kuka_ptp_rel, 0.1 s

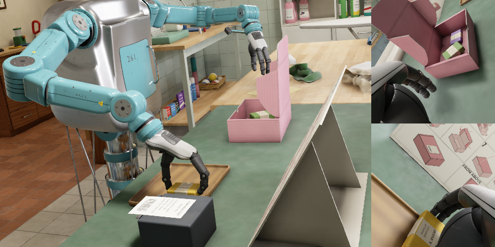R joints 33 76 -43 87 70 -39 13, 489 -510 47, 0 0 -100, 100 -2 0, 66, tips 15 7 125, 21 87 125, 4 89 125. L joints 63 68 -60 107 91 -57 -20, 471 282 142, 0 0 -100, -62 79 0, 73, tips 15 -3 125, 21 -91 125, 4 -91 125. Torso joints 350. Base. Camera 933 -1423 501, -40 87 -29, 92 38 -13

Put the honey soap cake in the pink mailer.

R: PTP_REL {A1 1.05, A2 1.05, A3 0.78, A4 3.08, A5 -0.94, A6 -2.55, A7 2.62}
R: GRIP(51.3)
L: GRIP(72.8)
